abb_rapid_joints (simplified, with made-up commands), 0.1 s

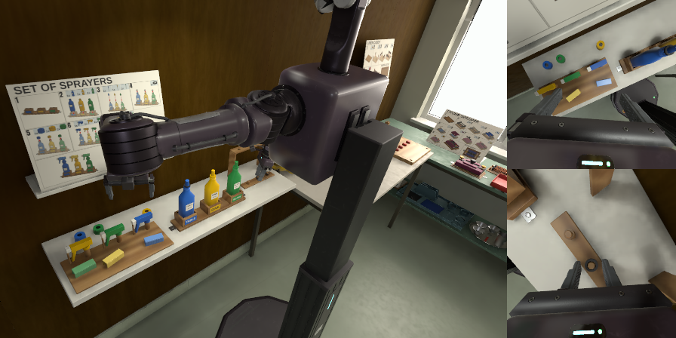R joints 66 46 -117 72 -32 2 60, 474 -291 828, 11 18 -98, 86 -51 0, 39. L joints 106 88 -125 110 -57 -3 80, 423 397 1051, 23 -13 -96, -50 -87 0, 110. Torso joints 919. Base. Camera -351 731 1691, 55 -65 -53, -70 -70 13
T_ROB_R: MoveAbsJ [65.5,45.7,-117.4,72.1,-31.8,2.3,59.9], v10, fine, tool0;
T_ROB_R: g_MoveTo 39.0;
T_ROB_L: MoveAbsJ [105.9,88.0,-124.8,110.1,-56.7,-3.4,79.6], v10, fine, tool0;
T_ROB_L: g_MoveTo 110.0;
Set_torso [918.7];
Set_base [0.0,0.0,0.0];

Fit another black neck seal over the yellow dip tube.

T_ROB_R: g_MoveTo 19.1;
Set_base [-0.1,0.0,0.0];
